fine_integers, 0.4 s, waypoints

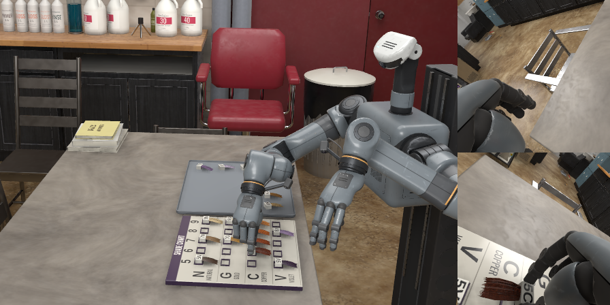R 537 172 830, 1 3 -100, 53 85 3, 10, tips 17 29 123, 25 66 125, 6 45 64, -14 43 57. L 434 443 1003, 0 0 -100, -71 -70 0, 96, tips 17 13 122, 29 -106 123, 6 -107 125, -18 -107 121. Base. Camera 944 1599 1633, -22 -91 -34, -97 22 2
53739,17184,83019,8640,30193,484,965,1671,2901,12345,2520,6560,12475,560,4472,6379,-1354,4268,5674,43420,44273,100268,-28950,12170,44,9600,1695,1267,12196,2906,-10600,12348,560,-10692,12458,-1799,-10700,12100,0,0,0

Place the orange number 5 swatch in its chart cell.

53806,17400,82775,8653,30163,530,0,1999,4005,12044,2422,5474,12153,560,4428,6405,-1349,4320,5682,43410,44249,100285,-28953,12173,37,9600,1695,1267,12195,2906,-10600,12348,560,-10692,12458,-1799,-10700,12100,1,-1,0
